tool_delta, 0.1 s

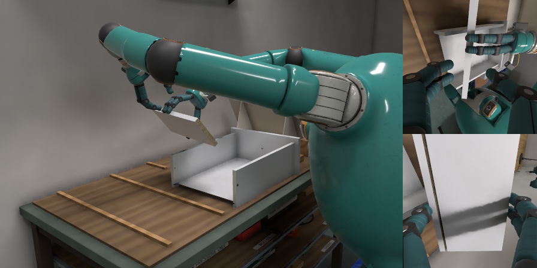R -81 245 1185, -57 65 -51, -49 -76 -42, 111, tips 0 -66 146, 12 63 147, -12 62 147. L -122 152 1104, 48 77 41, 59 -64 50, 50, tips 0 34 145, 12 -33 147, -12 -33 147. Base. Camera 480, -1 24 97, 100 3 0

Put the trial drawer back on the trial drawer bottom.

R500500500500500500485t500524502i500481502m500482502 L501498537500498505501t500500500i500500500m500500500 B500500500
